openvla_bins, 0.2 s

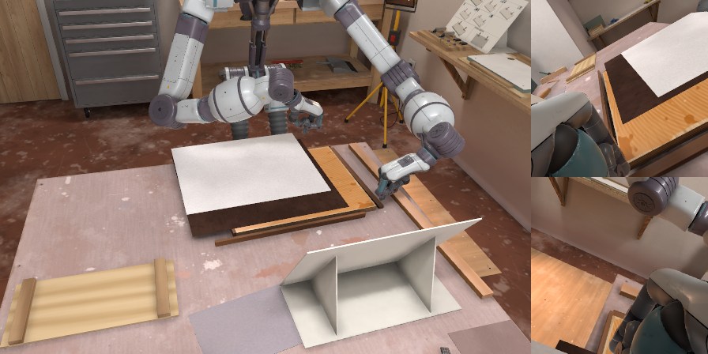R 146 -169 1661, -6 70 71, 98 -10 19, 0, tips 29 54 100, 26 59 153, 9 54 93. L 377 61 1437, -17 79 59, 93 -6 35, 0, tips 30 -54 100, 26 -59 153, 9 -54 93. Base. Camera 1678, 2 -82 -57

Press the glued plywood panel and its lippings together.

139 129 135 126 130 124 0 128 128 128 128 128 128 128 128 128 128 128 128 128 128 128 0 128 128 128 128 128 128 128 128 128 128 128 128
